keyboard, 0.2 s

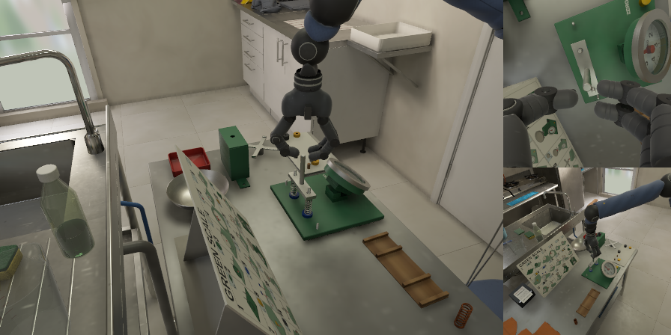R 112 472 754, 0 100 0, 100 0 -6, 20, tips 0 -22 158, 15 21 160, -15 20 160. Base. Camera 650, -2 55 83, 100 3 0

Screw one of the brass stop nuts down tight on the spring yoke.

> d1 r7 w2 z6 thumb 0 -3 -1 index 0 3 -1 middle 0 4 0
